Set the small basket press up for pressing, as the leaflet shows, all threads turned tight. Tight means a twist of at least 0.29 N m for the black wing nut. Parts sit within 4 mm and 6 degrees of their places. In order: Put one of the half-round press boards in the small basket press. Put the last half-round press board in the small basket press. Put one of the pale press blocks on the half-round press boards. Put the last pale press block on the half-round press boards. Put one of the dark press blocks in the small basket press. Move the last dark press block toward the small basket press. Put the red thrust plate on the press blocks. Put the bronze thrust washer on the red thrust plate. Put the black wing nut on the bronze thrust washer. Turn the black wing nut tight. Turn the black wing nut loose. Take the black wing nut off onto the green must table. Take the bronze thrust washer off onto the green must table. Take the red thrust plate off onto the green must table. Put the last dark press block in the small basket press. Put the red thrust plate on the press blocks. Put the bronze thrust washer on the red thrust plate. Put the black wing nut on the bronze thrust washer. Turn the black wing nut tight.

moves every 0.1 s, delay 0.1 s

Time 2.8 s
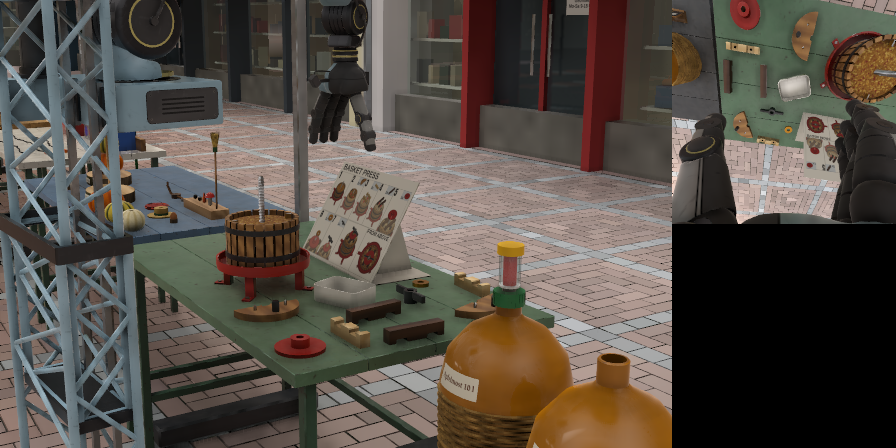C514 R506577776500600500442500581152t500408676i530590678m500590678r470590678e468413723

hold
Ri500503499r500503499
Ri500513494r500513494
Ri500520490r500520490
Ri500527483r500527483
Ri500521485r500521485
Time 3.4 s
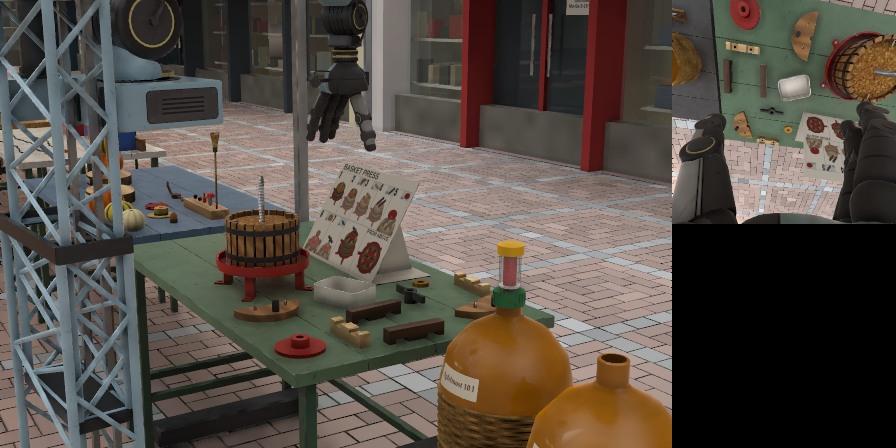C514 R506577777500600500441500581152t500407676i530610668m500590678r470610668e468413723

Ri500514489r500514489
Ri500507494r500507494
hold
hold
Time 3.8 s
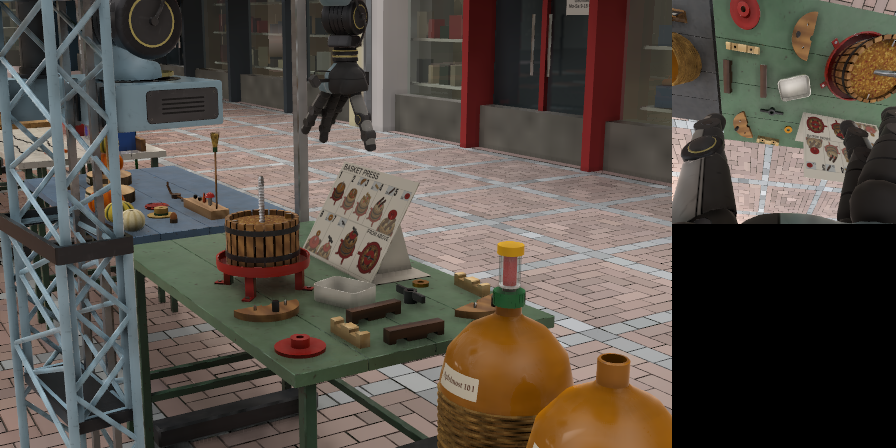C514 R506577777500600501441500581152t500407676i530624657m500590678r470624657e468413723

R496498498500502500500
R490495496500505500500
R480493493500511500500t500504500m500497500
R471493489500516500500t500507500m500493500
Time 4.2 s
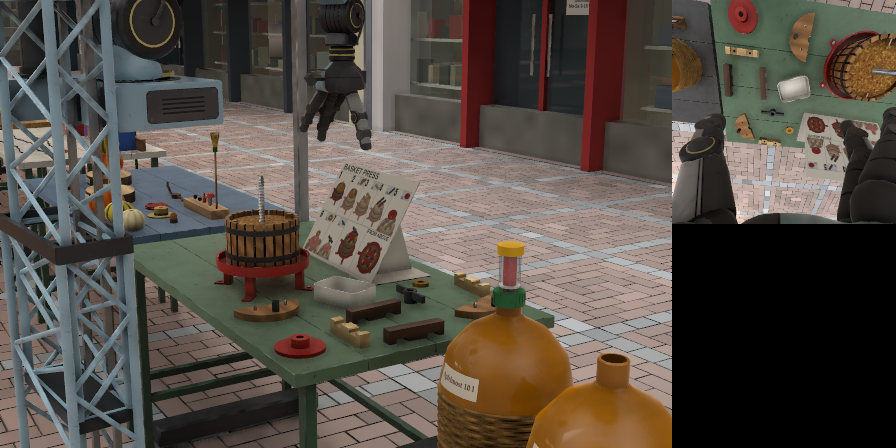C514 R501575775500600501449499586152t500408676i530624657m500589678r470624657e464410723

R462496485500522500500t500510500m500490500
R454499483500528500500t500510499m500490499
R450506481499532500500t500509499m500490499
R451513482499534500500t500508500m500490500
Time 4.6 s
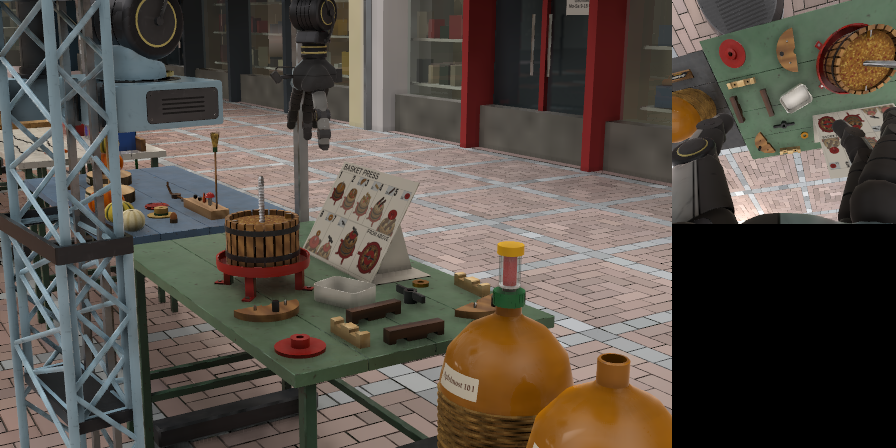C514 R482575768500600501487499599131t500421676i530624657m500576678r470624657e450404724

R455521484499535500500t500507500m500490500
R459528485500535500500t500506500m500489500
R464537486500534500500t500507500m500489500
R470546488500534500500t500507500m500489500
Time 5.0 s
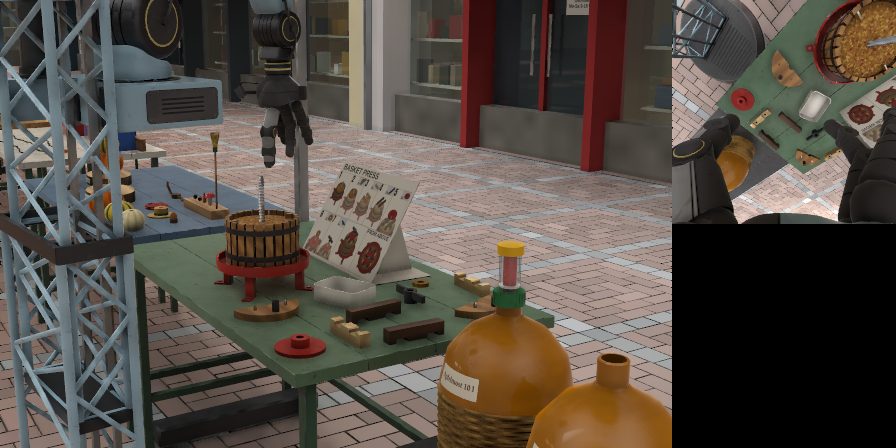C514 R464587761501600500539499592111t500428676i530624657m500563678r470624657e443408735

R479552492500531501500t500508499m500489500
R487553495500526501500t500508499m500489500
R494552497500522500500t500509500m500489500
R500552499501519500500t500509500m500488500
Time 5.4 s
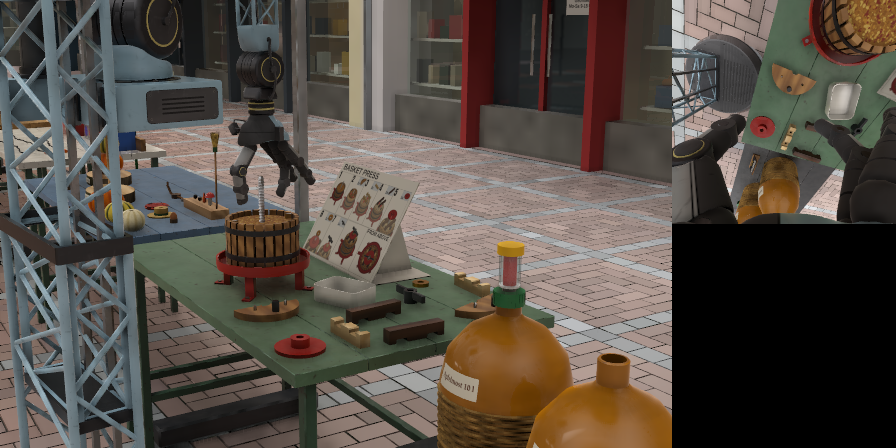C514 R458610758501600499574500568089t500437676i530624657m500549678r470624657e453426752

R505552502501516500500t500510500m500488500
R510549503501512500500t500509500m500488500
R512544504501509500500t500509500m500488500
R510533503501507500500t500510500m500490500
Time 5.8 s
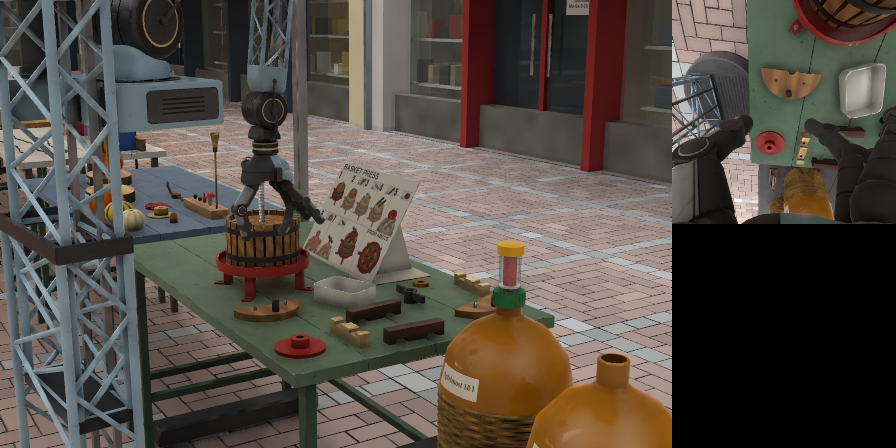C514 R461629760500600499585500553067t500446676i530624657m500537678r470624657e465443759

R508522502501504500500t500511500m500495500
R505511502t500512500m500497500
R501503500500500500500t500512500
Rt500512500
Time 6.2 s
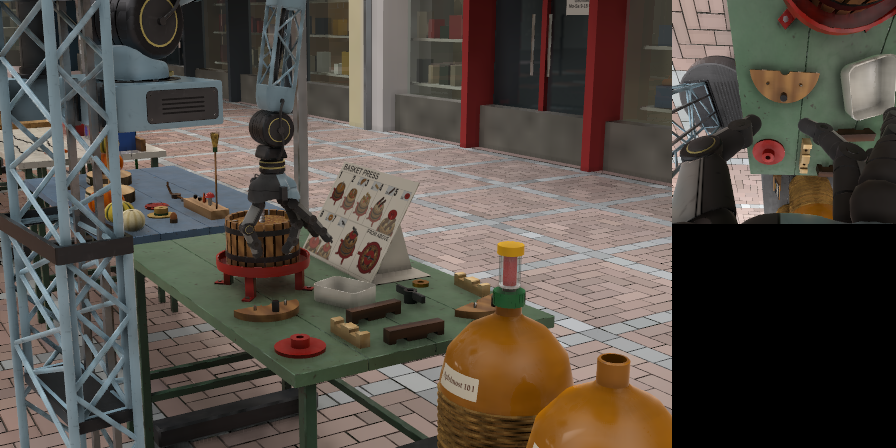C514 R464638761500600500588500548046t500460676i530624657m500529678r470624657e473454761

R500499500t500502499i500499501m500494499r500499501
Rt500509497i500495505m500483495r500495505
R500500500t500502500i500501500m500501500r500501500
R500504500t500503500i500500499m500499500r500500499e504505497
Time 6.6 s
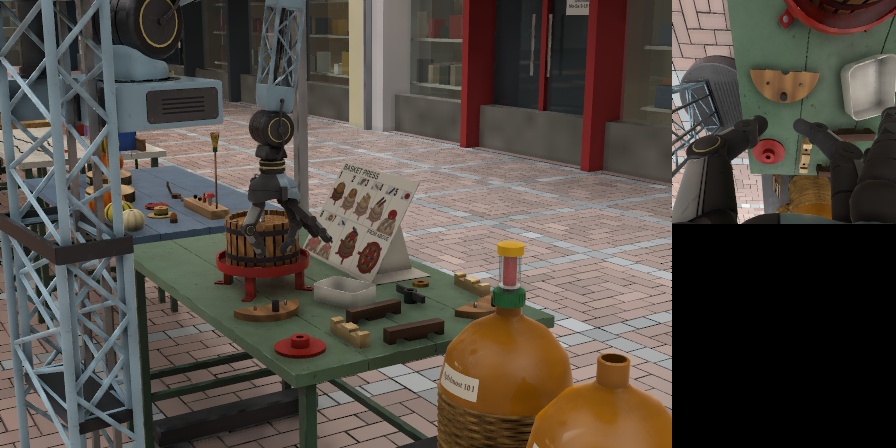C514 R464638761500600500588500548028t500468675i530623659m500519676r470623659e473454761

R500512500t500501501i500502498m500509502r500502498e504513497
R500520500i500503497r500503497e502520499
R500525500m500505501e502525501
R500525500e502525501
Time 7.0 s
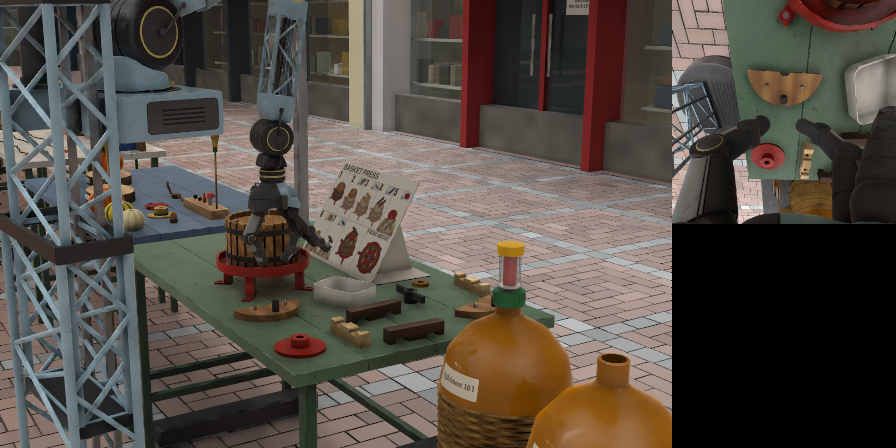C514 R464644761500600500588500548035t500469675i530622660m500527677r470622660e474459761

R501522500e501522500
R500521499e500521500
R499518499e499518499
R500512500e497511498
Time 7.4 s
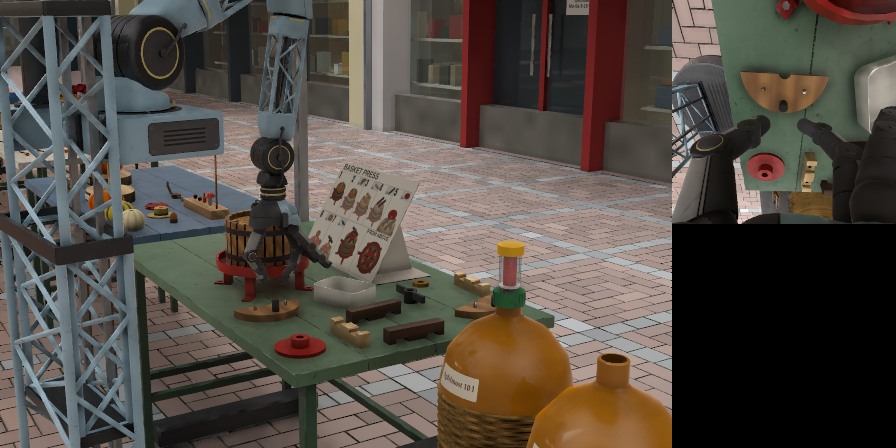C514 R464655761500600500588500548036t500469675i530622659m500528678r470622659e474472761

Re497503499
hold
hold
hold
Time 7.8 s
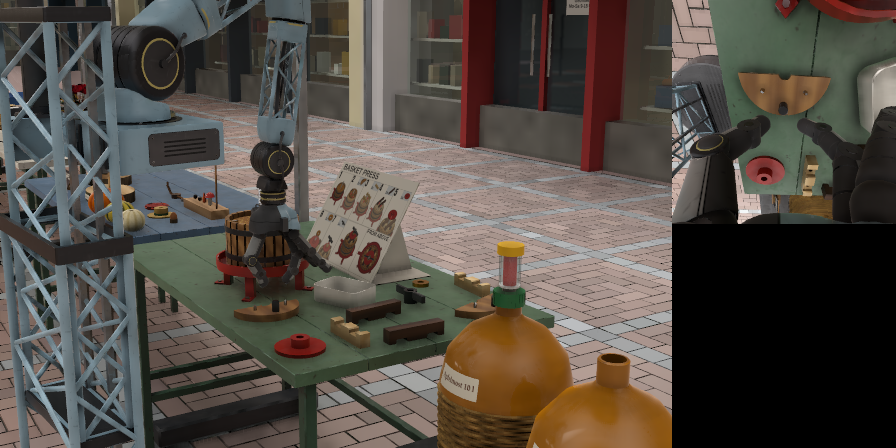C514 R464656761500600500588500548036t500469675i530622659m500528678r470622659e474473761

hold
R500508499
R500518499t500501500i500502498m500499500r500502498
R501524499t500504500m500496500
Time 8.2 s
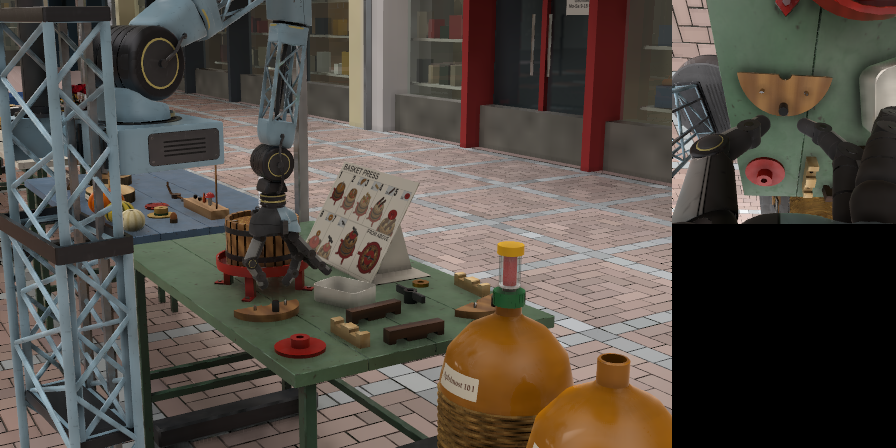C514 R464660761500600500588500548036t500469675i530622659m500528678r470622659e475476762

R500524499
R500521499t500504500m500496500
R500517499t500504500m500496500
R500510500t500501500
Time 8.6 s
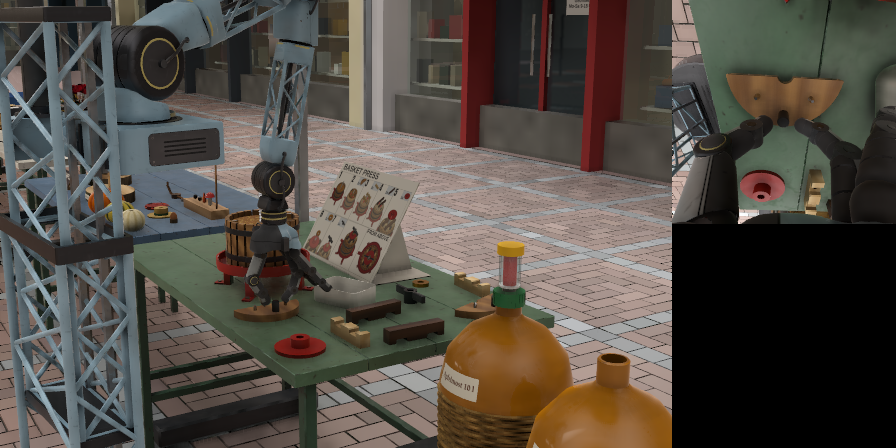C514 R464669760500600499588500548026t500474675i530621660m500524678r470621660e479486764

Rt500508498i500501499m500486496r500501499
Rt500501500i500503497m500499500r500503497
Rt500504499i500502498m500494498r500502498
Rt500510497i500499500m500485495r500499500
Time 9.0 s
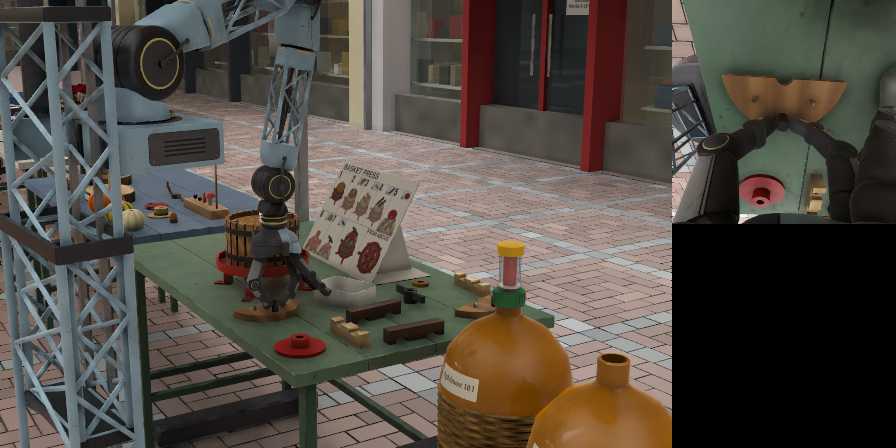C514 R464670760500600500588500548017t500477675i530620661m500518677r470620661e480487764

Rt500520492i500497503m500471486r500497503
Rt500522491i500495504m500470485r500495504
Rt500522491i500495504m500470485r500495504
Ri500494504r500494504
Ri500495504m500469484r500495504
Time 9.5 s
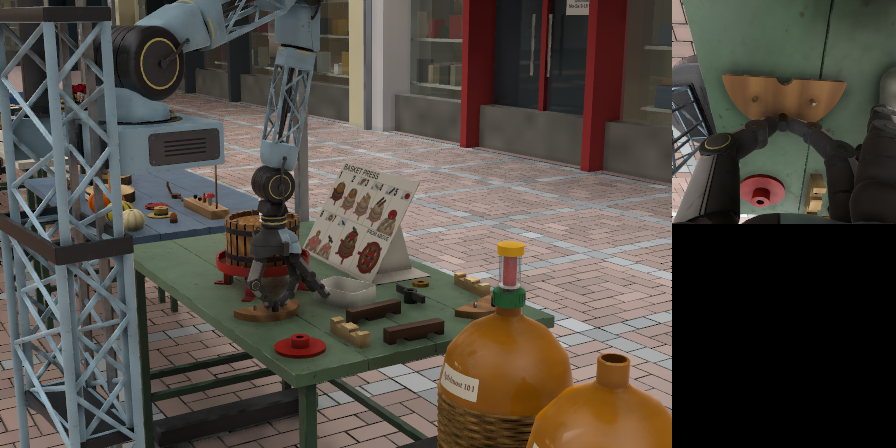C514 R464670760500600500588500548011t500480674i530613667m500515676r470613667e480487764

Ri500496503r500496503
Ri500495503r500495503
R500498500i500497502r500497502
R500489500
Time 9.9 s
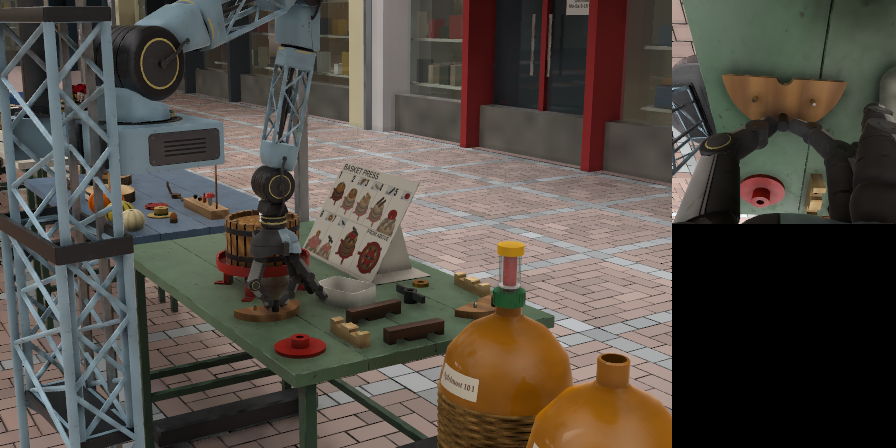C514 R464670760500600500588500548011t500480674i530607671m500515676r470607671e480487764

R500476500i500498501r500498501
R500460502i500499500r500499500
R501448504
R502444509i500497501r500497501
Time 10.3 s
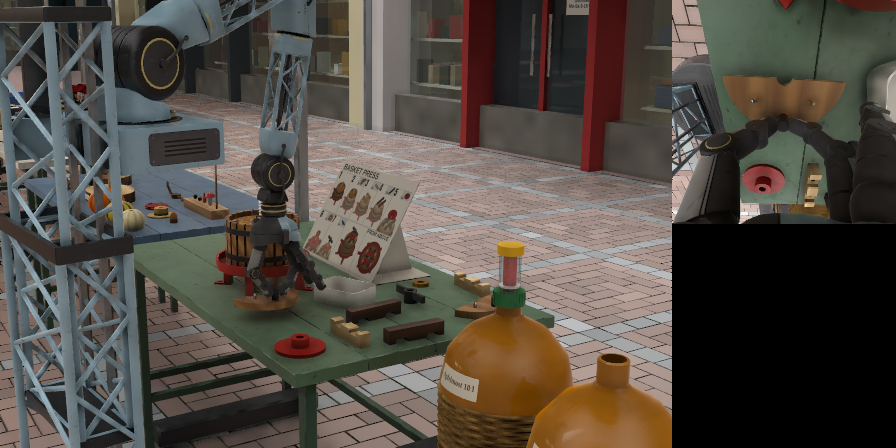C514 R464657761500600500588500548011t500480674i530605672m500515676r470605672e473470760

R502444513i500495503r500495503
R502445520i500494503r500494503
R501446526
R500450534e444463493
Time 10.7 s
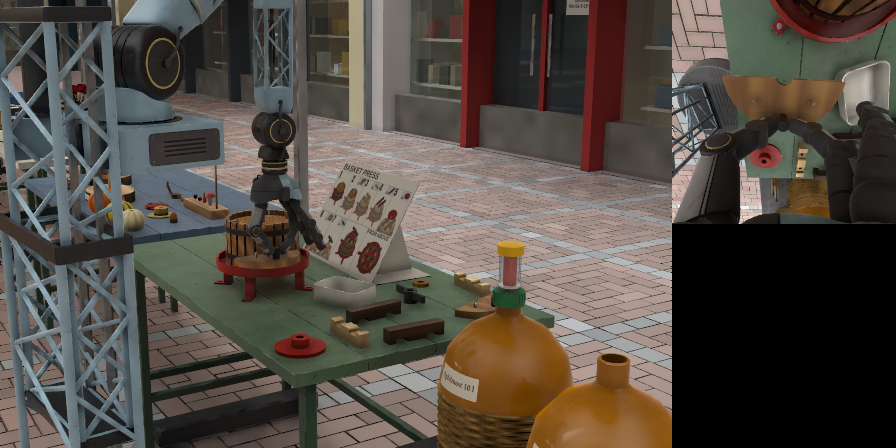C514 R465633768500600500588500548011t500480674i530600674m500515676r470600674e452448755

R499455543i500497501r500497501e448473496
R498466551500499500500e453487505
R494479557500498500500i500497501r500497501e460501513
R492494558e471513520
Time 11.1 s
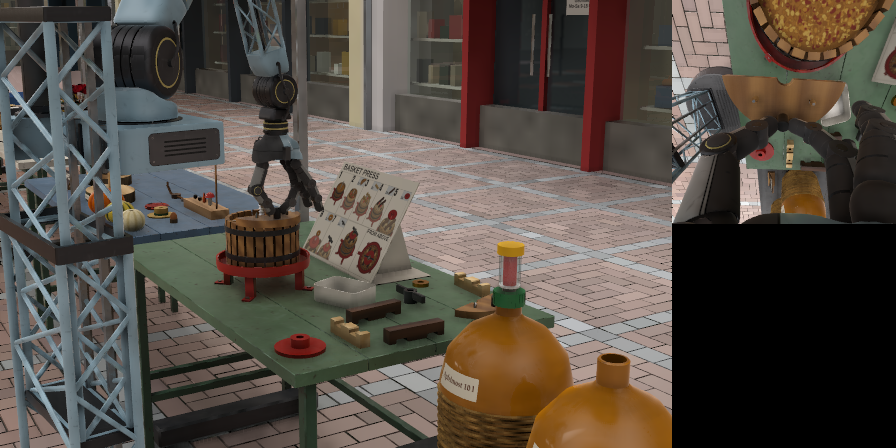C514 R464617784500600500587500549011t500480674i530596676m500515676r470596676e436440755

R493506554500499499500
R494511542
R496510528501499500500
R498506515501499500500
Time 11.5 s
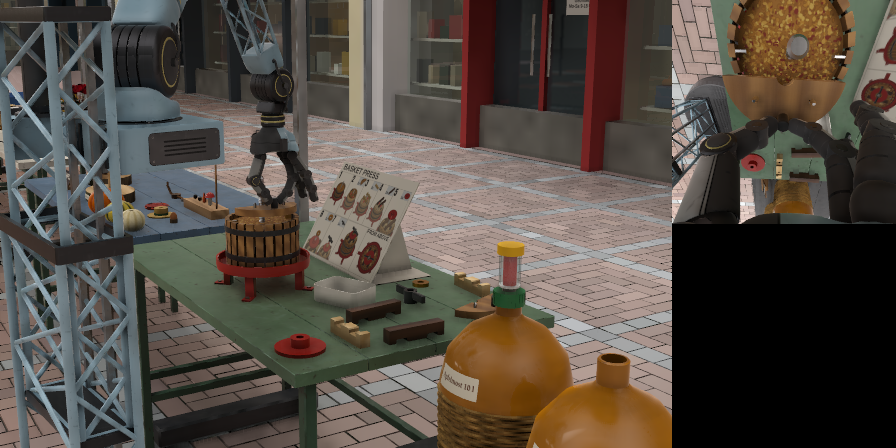C514 R460618808500600499587500550011t500480674i530595676m500515676r470595676e425449765

hold
hold
hold
hold
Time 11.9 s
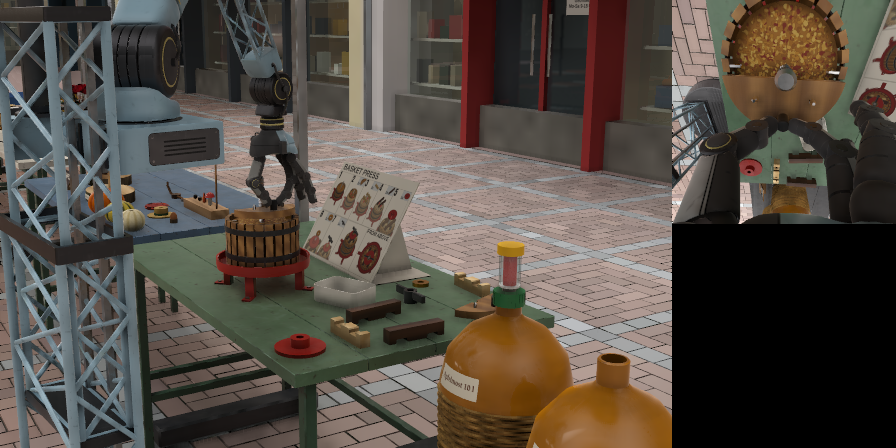C514 R460619810500600500586500551011t500480674i530595676m500515676r470595676e425450766

hold
R501499499
hold
hold
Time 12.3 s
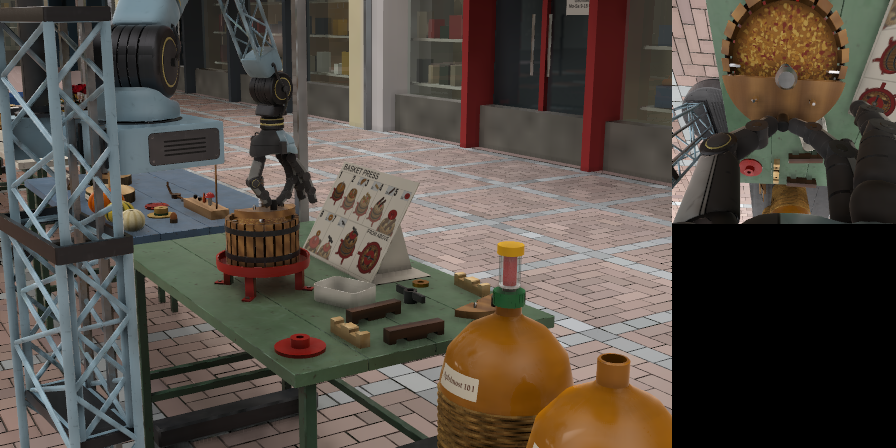C514 R460619810500600500586500551011t500480674i530595676m500515676r470595676e425450766

hold
R498504502
R497508505
R498510504
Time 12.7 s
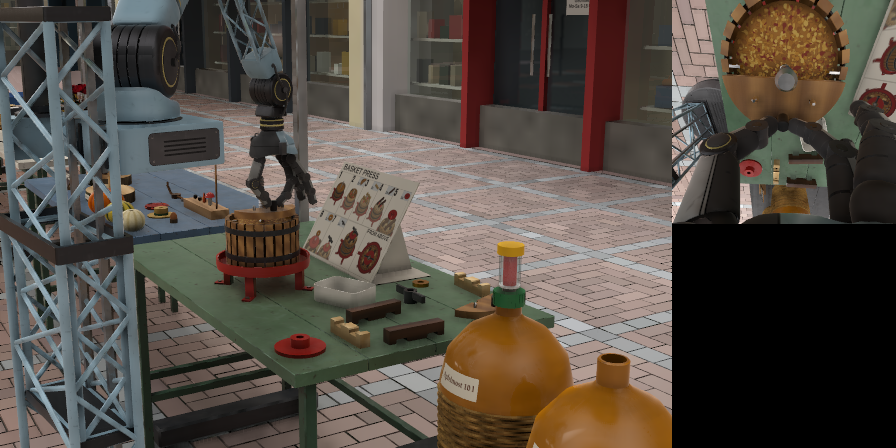C514 R460621811500600500586500551011t500480674i530595676m500515676r470595676e425451767

R499510502
R500510500
R500508500
R500505500
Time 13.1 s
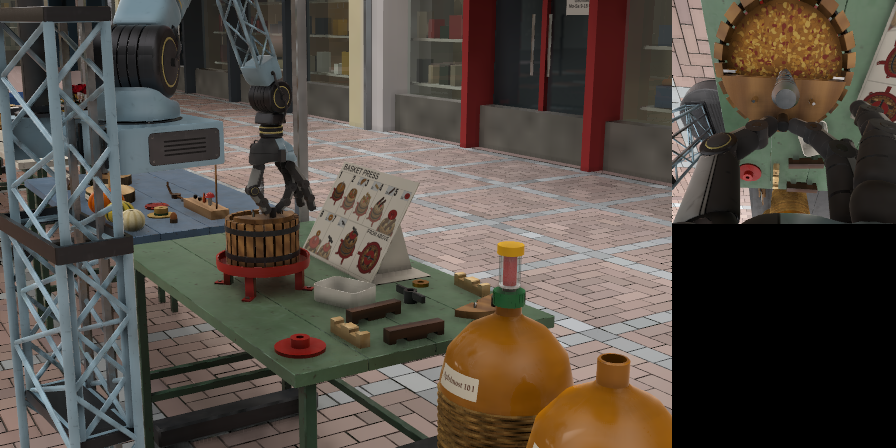C514 R460625812500600500586500551011t500480674i530595676m500515676r470595676e426454769

hold
hold
R500500499t500516494m500476489
Rt500505498m500491497
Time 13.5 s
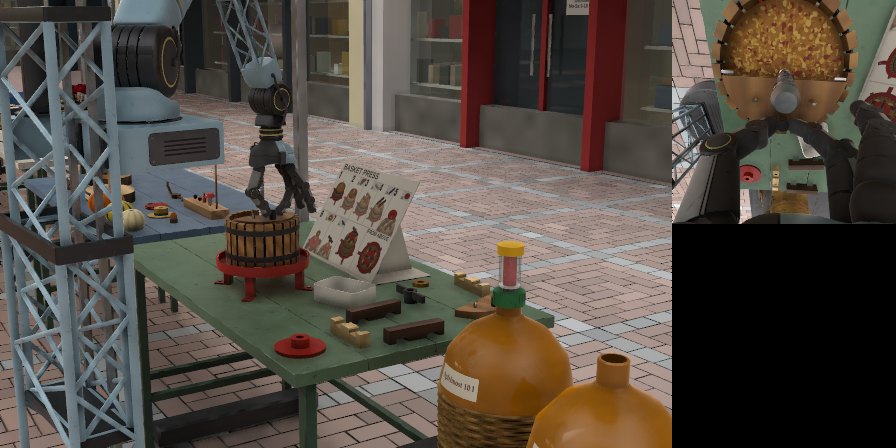C514 R460626812500600500586500551011t500480674i530595676m500515676r470595676e426455770

Rt500499500m500500501
Rm500501500
hold
Rt500500499m500500499
Rt500498499m500502499
hold
Rt500498500
Ri500509496m500503501r500509496
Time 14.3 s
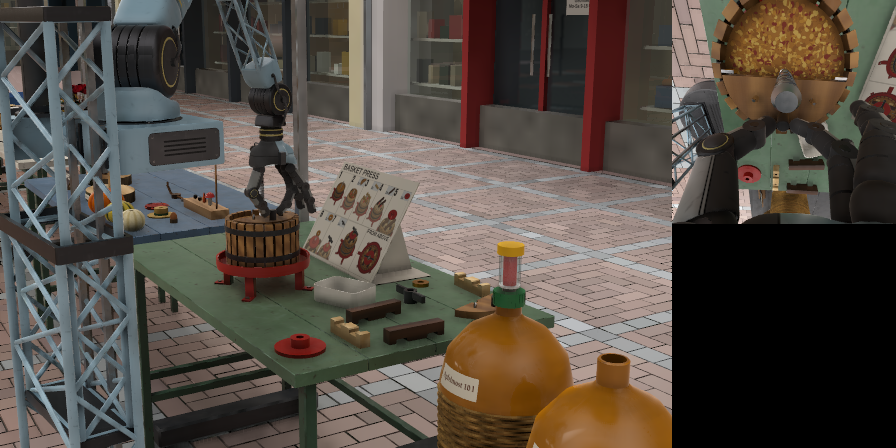C514 R460626812500600500586500551019t500476674i530595676m500518676r470595676e427455769

Rt500499501i500517491m500504501r500517491
Rt500498502i500517490m500504502r500517490
Ri500516489m500503501r500516489
Rt500499501i500514489m500502501r500514489
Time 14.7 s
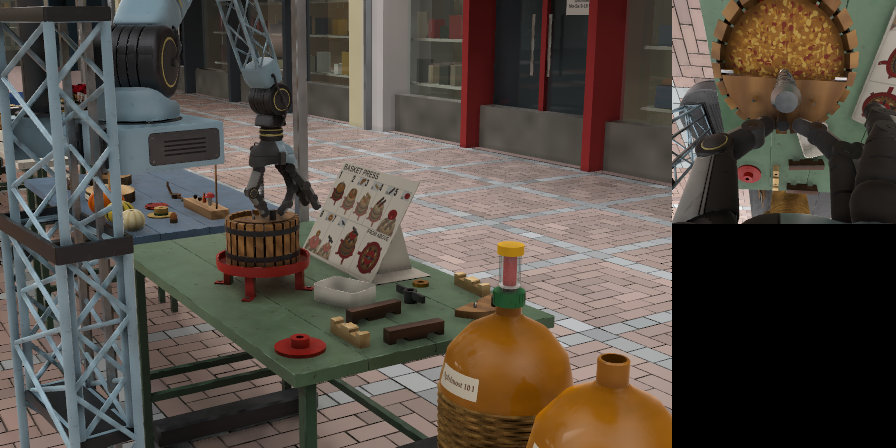C514 R460626812500600500586500551025t500474676i530613666m500523678r470613666e427455769

Ri500511492r500511492
R500498500i500507495r500507495
R500491500
R501484499
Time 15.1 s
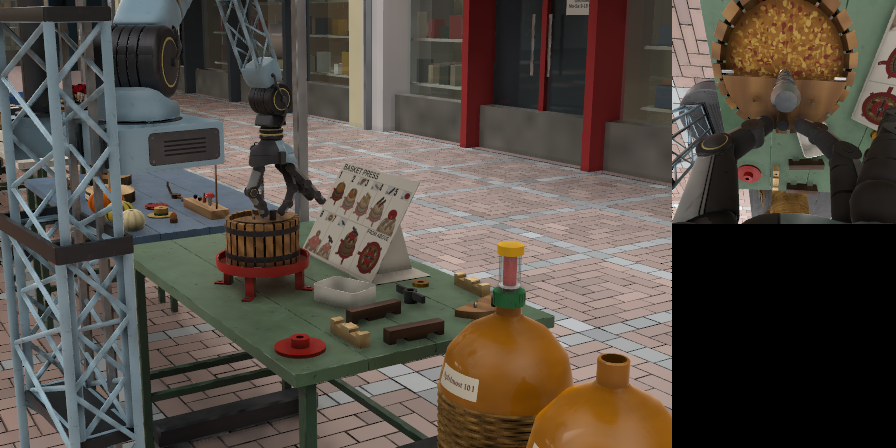C514 R460625812500600500586500551026t500474676i530625657m500523678r470625657e427455769

R505486498i500501499r500501499
R512493496
R525501492500499500500
R537506487500498500500t500498500m500502500
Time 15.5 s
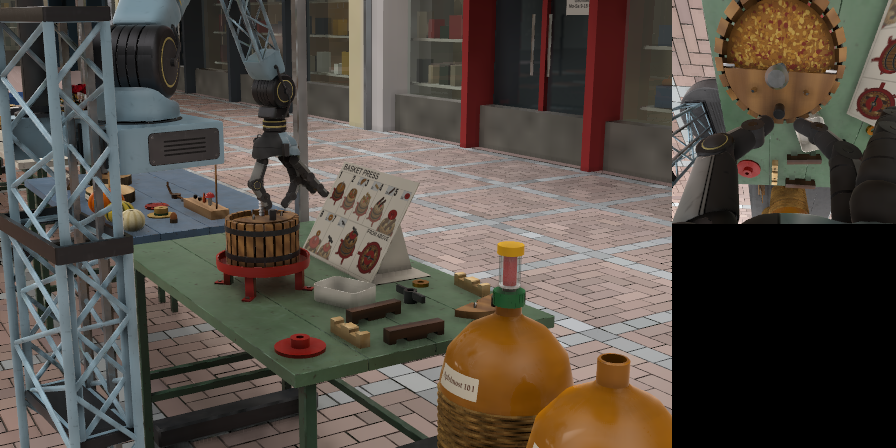C514 R463621810500600500586500551026t500474676i530623658m500523678r470623658e427451767

R547510483500498500500t500495500m500505500
R553512482500498500500
R556513481500498500500
R557514479500498500500
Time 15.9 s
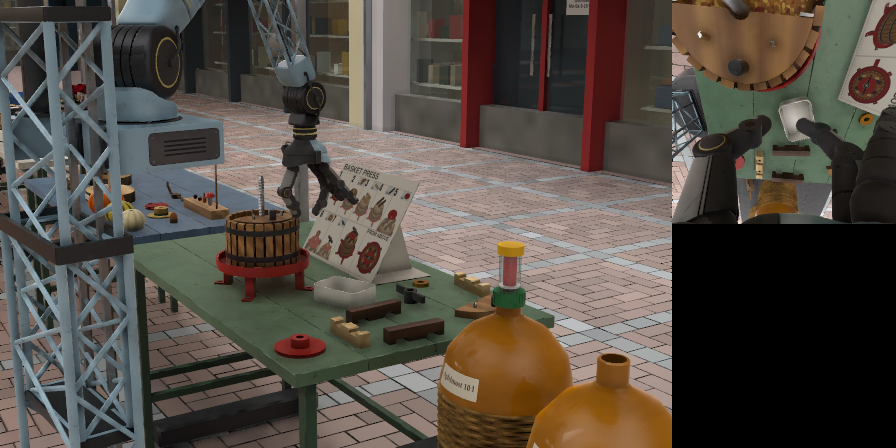C514 R487626802500600500584500554035t500470676i530623658m500528678r470623658e447456764

R557514479500497500500
R556514480500497500500
R556514481500498500500e540518489
R556514480501498500500e539519488
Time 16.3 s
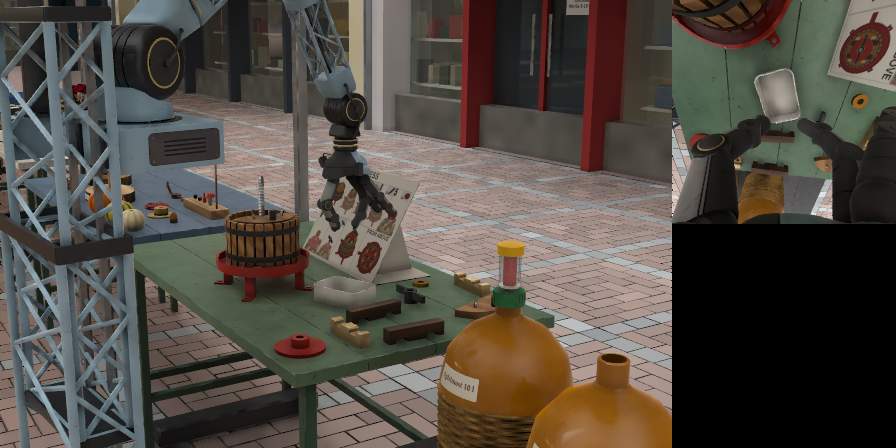C514 R509631795500600500582500557035t500469676i530623658m500528678r470623658e462461761

R556514480501497500500
R557514480
R557515480500498499500
R556515481500497499500
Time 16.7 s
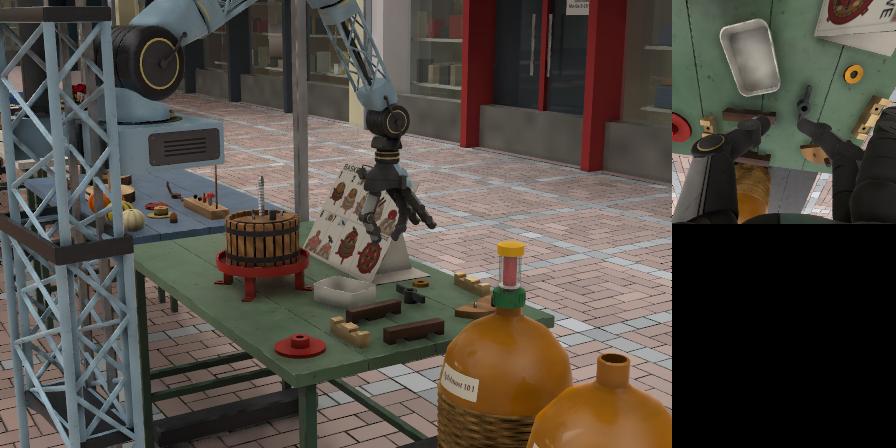C514 R537639785499600500580501561036t500469676i530623658m500528678r470623658e483473754

R555515481500497500500
R556515481501497500500
R556515480501497499500
R555515481500497499500
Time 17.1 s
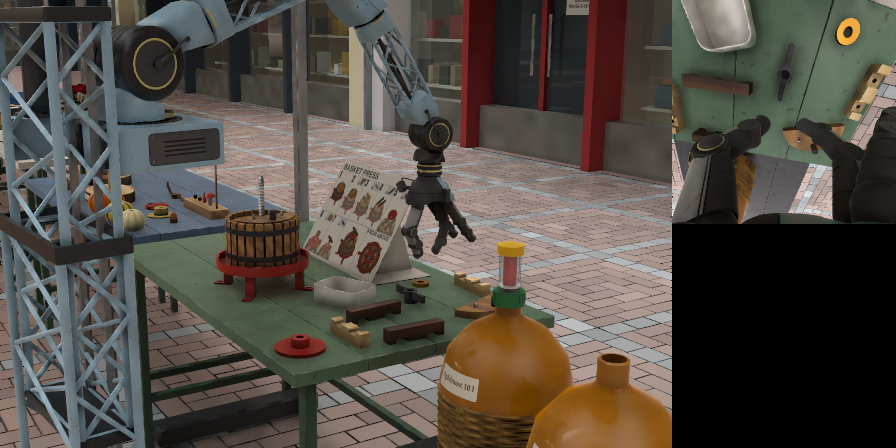C514 R558644778499600500577501564036t500469676i530623658m500528678r470623658e494482748

R555516482500496499500
R555517482501495499500
R551517484501494499500
R545515487501493499500
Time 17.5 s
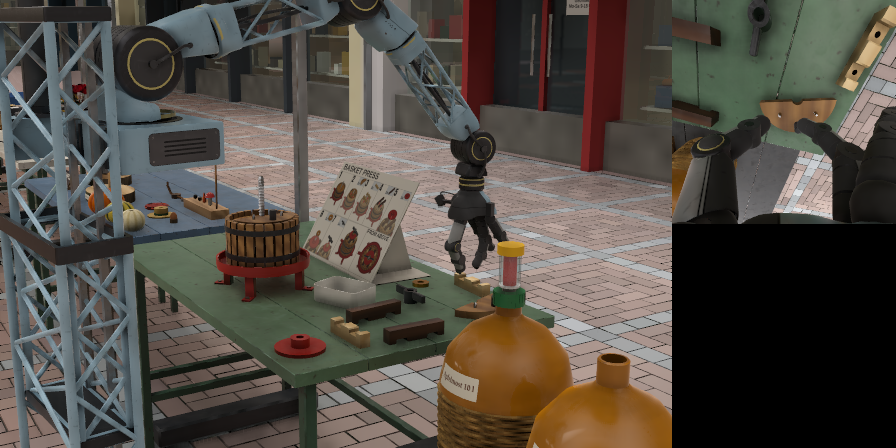C514 R582651770499600500572501569036t500469676i530623658m500528678r470623658e508498740

R533512491500494499500
R521509494500496499500
R509504498
R503501501501499499500
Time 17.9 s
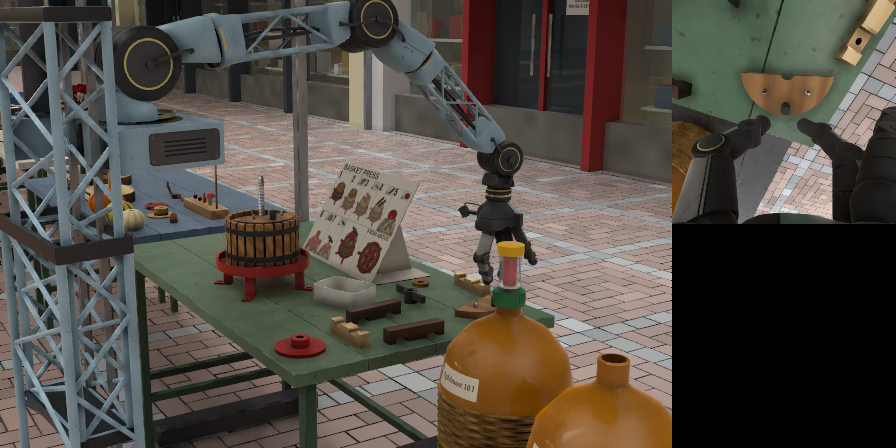C514 R595656766499600500567501574036t500469676i530623658m500528678r470623658e515512733

R500500501
hold
hold
hold
R499499501
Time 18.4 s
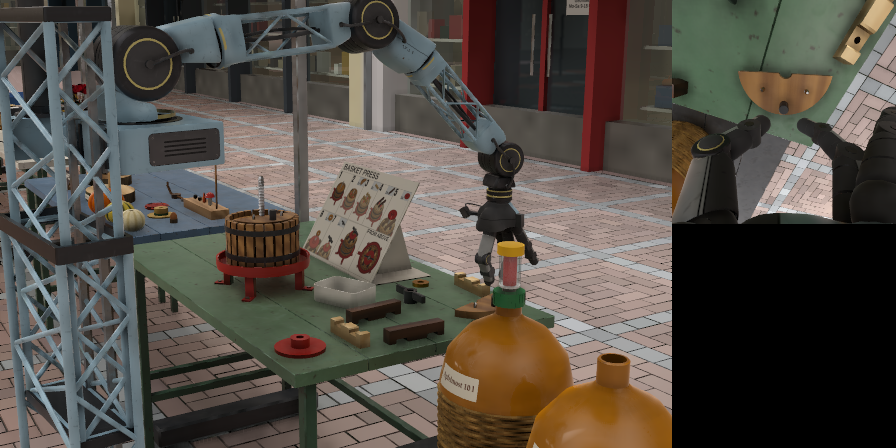C514 R595656766500600500566500575036t500469676i530623658m500528678r470623658e515512733

hold
hold
R499500500
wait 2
R500508500
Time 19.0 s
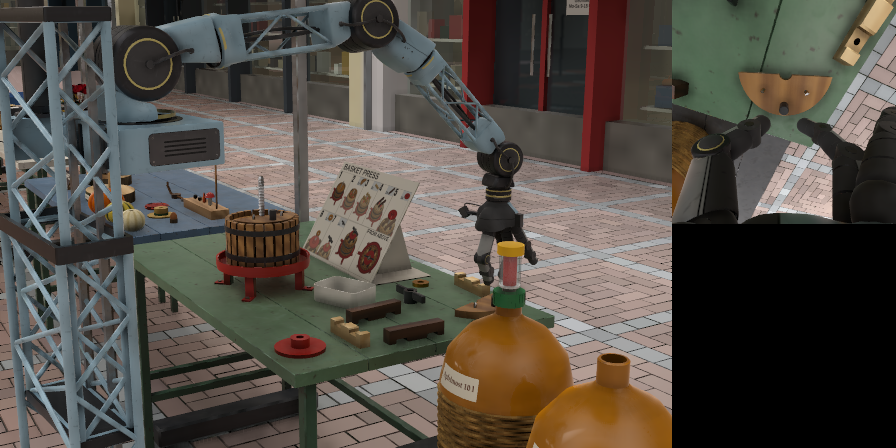C514 R595656767500600500566500575036t500469676i530623658m500528678r470623658e515511733

R500517500t500502500m500498500
R500524500t500505500m500495500
R501524501t500505500
R500521500t500505500m500495500
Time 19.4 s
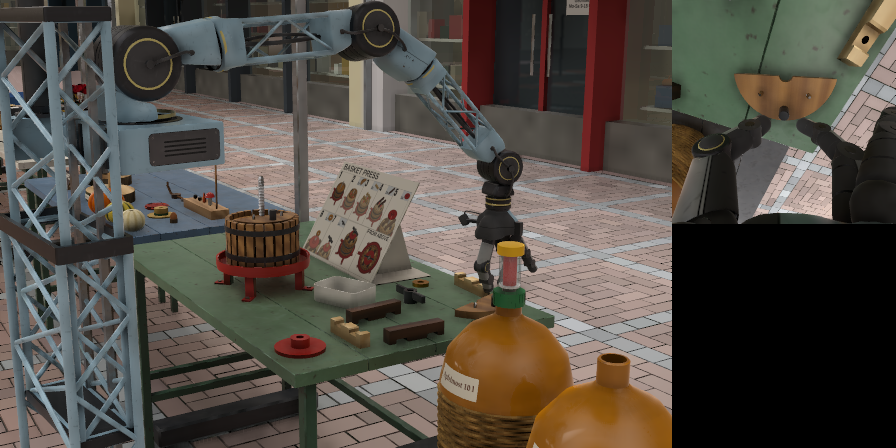C514 R595664767500600500566500575030t500472676i530623658m500525678r470623658e516520733

R500516500t500504499i500501499m500495499r500501499
R500509499t500511497i500498502m500484495r500498502
Rt500501500i500501499m500498500r500501499
Ri500503497m500504502r500503497
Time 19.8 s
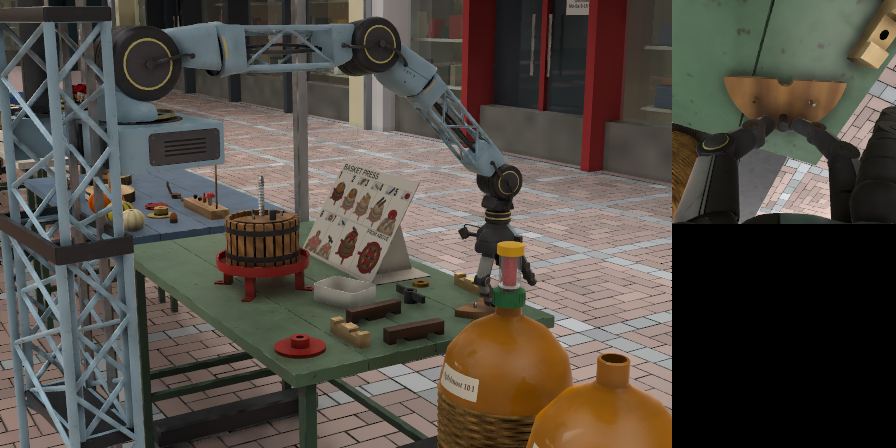C514 R595670767500600500566500575014t500478675i530622660m500516676r470622660e516524733

R499500500t500501500i500502498m500498500r500502498
Rt500512496i500499501m500482493r500499501
Rt500521492i500496504m500469485r500496504
Rt500523490i500493506m500468483r500493506
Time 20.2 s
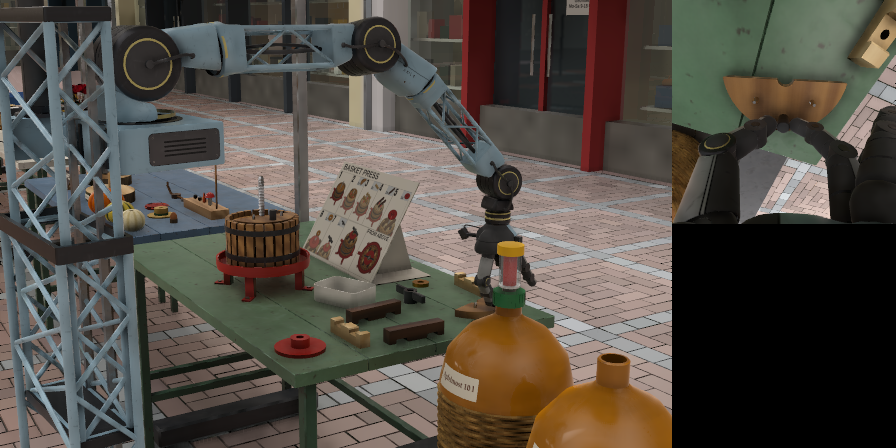C514 R595670767500600500566500575012t500479675i530621661m500515676r470621661e516524733

Ri500491507m500468483r500491507
Rt500522490i500492506r500492506
Ri500494504r500494504
Ri500496503r500496503
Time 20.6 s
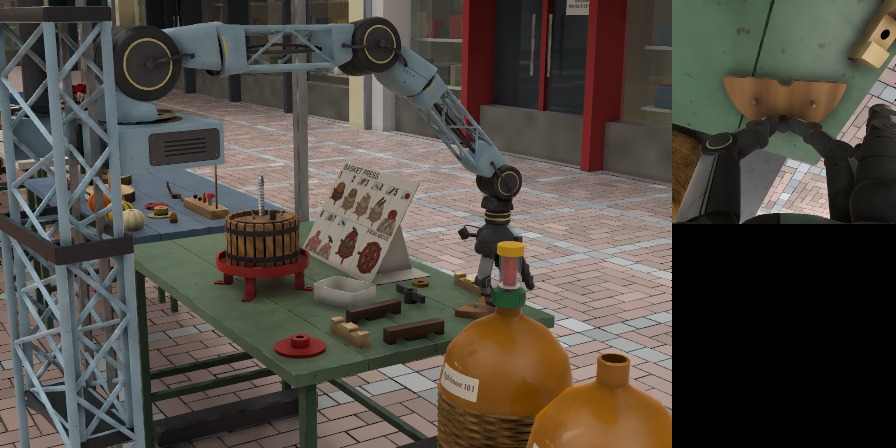C514 R595670767500600500566500575011t500481675i530612668m500515676r470612668e516524733

Ri500496503r500496503
R500498500
R500493500i500499501r500499501
R499487501
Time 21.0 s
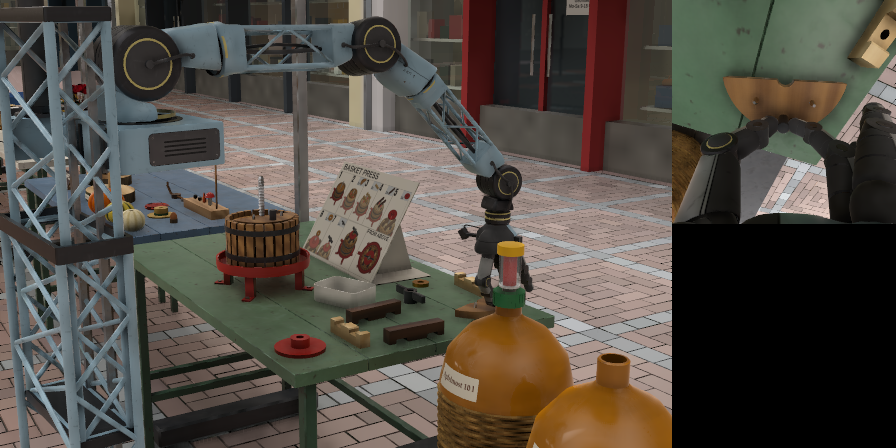C514 R595670767500600500566500575011t500481675i530608671m500515676r470608671e516523733

R494482504500497500500
R486479507500493500500e493475510
R478474513499489500500e488466512
R470468518499485501500e486459511
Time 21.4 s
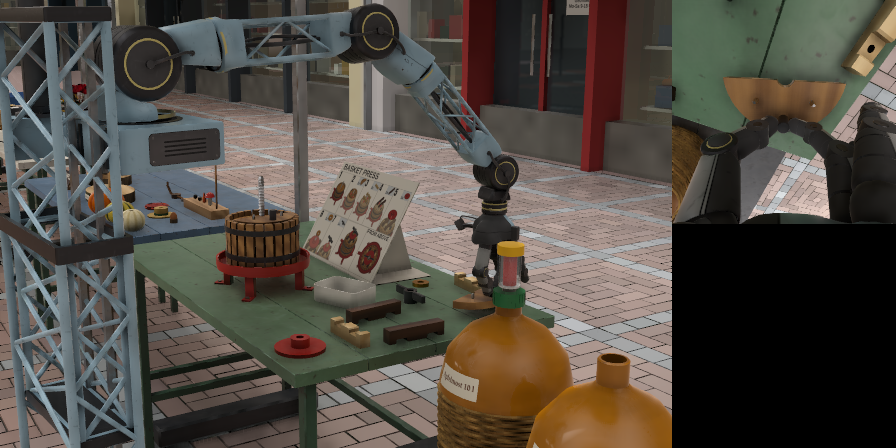C514 R592663768500600501563499578011t500481675i530606671m500515676r470606671e515515735

R465463522500482501500
R461462524500479501500
R458463526500478501500
R457464528500477501500
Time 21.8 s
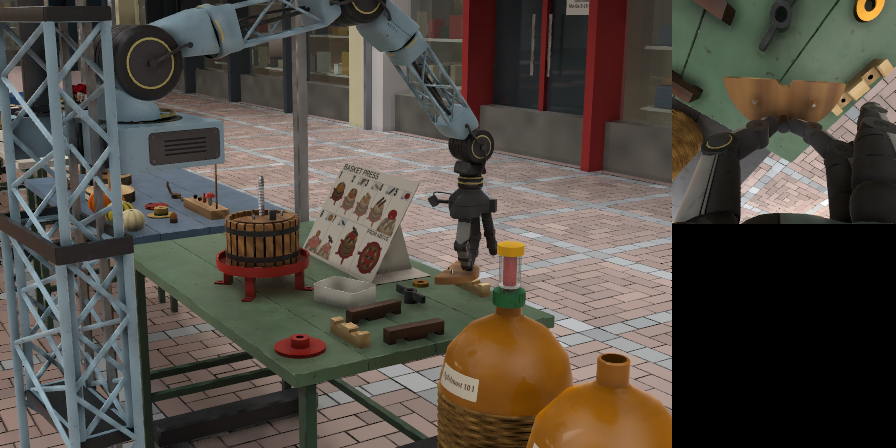C514 R575646779500600500536500593011t500481675i530606671m500515676r470606671e505491740

R457465530499477501500
R457467531499477501500
R456470532500476501500
R456473533500476501500
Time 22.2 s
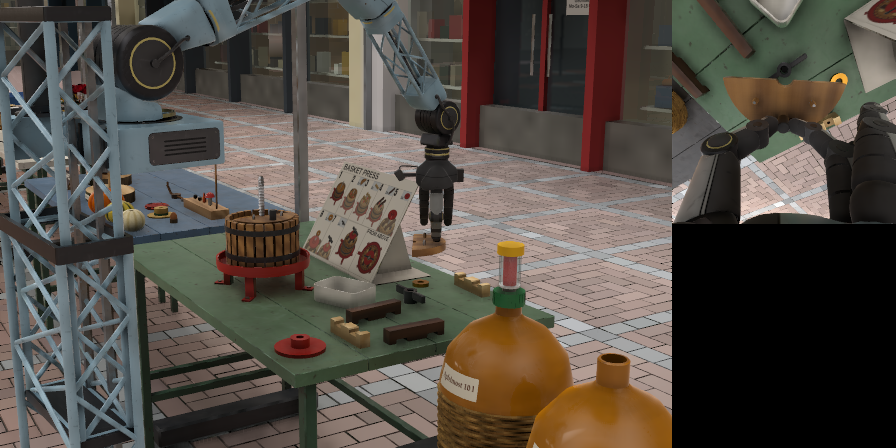C514 R559633790500600500506500600011t500481675i530606671m500515676r470606671e497479743

R456475534500476501500
R455478536500476501500
R454481537500477501500e475486514
R454483537500477500500e475489515
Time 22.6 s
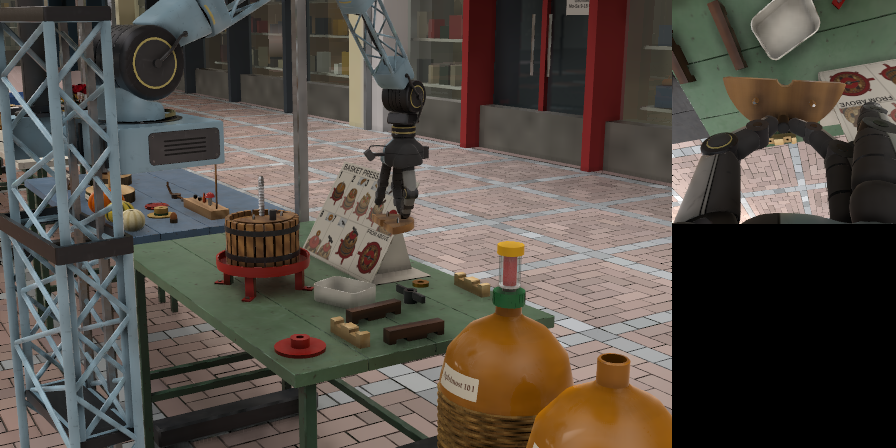C514 R537622807500600500465500594011t500481675i530606671m500515676r470606671e485467748

R453486538499477500500
R453488538500478501500
R452491537500479501500
R451494536500479500500
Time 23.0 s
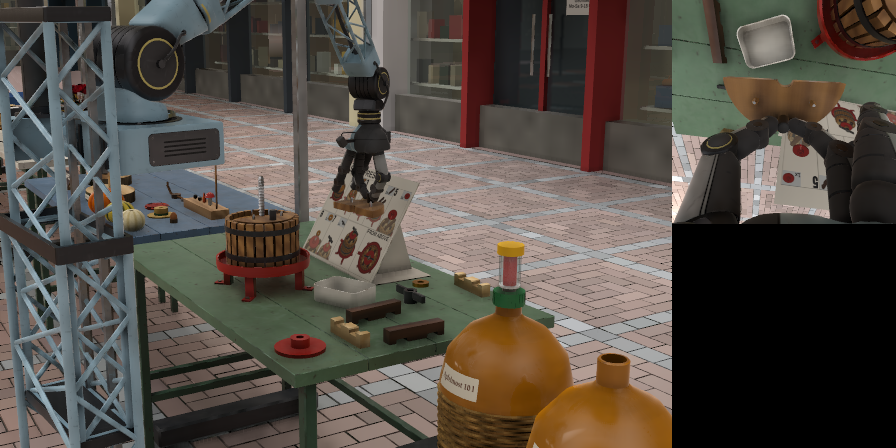C514 R516616823500600500436500577011t500481675i530606671m500515676r470606671e476464754

R450495536500479500500
R449496535500480501500
R448497532500480501500
R447497529500479500500
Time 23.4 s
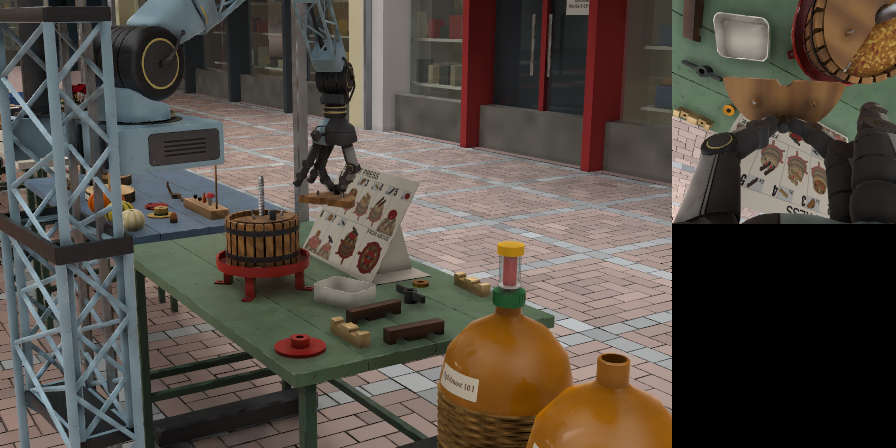C514 R494614838500600500415500553011t500481675i530606671m500515676r470606671e467466761

R444497525501477500500
R442497521501476501500
R441498514500473501500
R442500507500470500500
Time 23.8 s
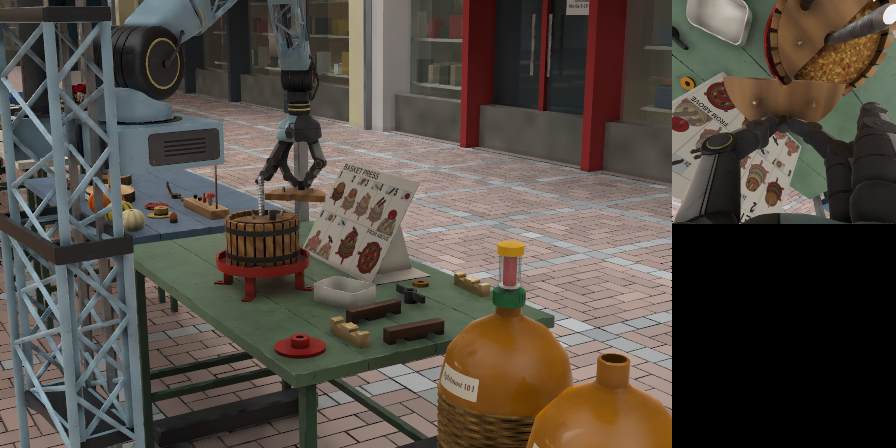C514 R469613849500600500402500520011t500481675i530606671m500515676r470606671e458466766

R446503496500468500500e483494505
R455506486500468501500
R467508481500471501500
R479510479500476501500
